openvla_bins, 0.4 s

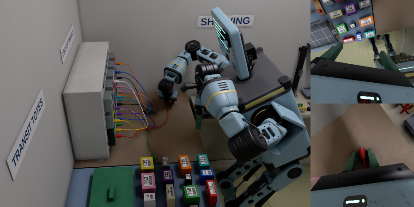R 94 -15 1970, 16 40 90, 96 15 -24, 32. L 193 60 1256, 1 84 54, 41 -49 77, 110. Base. Camera 1056, -1 -85 -53

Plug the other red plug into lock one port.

128 129 129 128 128 128 0 128 128 128 128 128 128 255 128 128 128
